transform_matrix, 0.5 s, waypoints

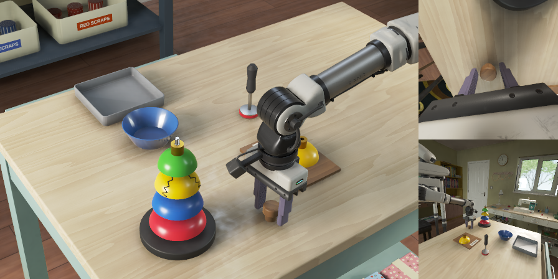R 562 215 22, -1 0 -100, 95 32 -1, 48. Base. Camera -221 695 883, 72 -32 -61, -39 -92 2
matrix: -0.315 0.949 -0.006 0.562 0.949 0.315 0.000 0.215 0.002 -0.005 -1.000 0.022; gripper: 0.048
base: 0.000 0.000 0.000

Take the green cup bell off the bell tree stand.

matrix: -0.099 0.993 0.071 0.555 0.973 0.082 0.218 0.223 0.210 0.091 -0.973 0.105; gripper: 0.065
